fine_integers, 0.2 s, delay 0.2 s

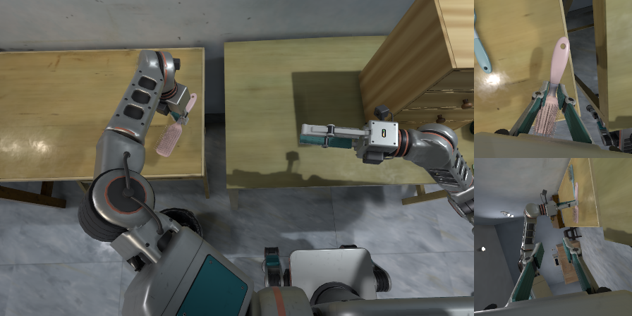R 520 169 1030, 18 97 -14, -2 -14 -99, 45. L 663 515 828, -1 -2 -100, -43 -90 2, 21. Camera 294 346 1649, 27 -1 -96, -3 -100 0
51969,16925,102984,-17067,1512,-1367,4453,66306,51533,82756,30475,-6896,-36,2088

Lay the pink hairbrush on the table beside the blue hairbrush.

51962,16910,102996,-17056,1492,-1340,4453,67857,54665,77810,30938,-5456,-76,0
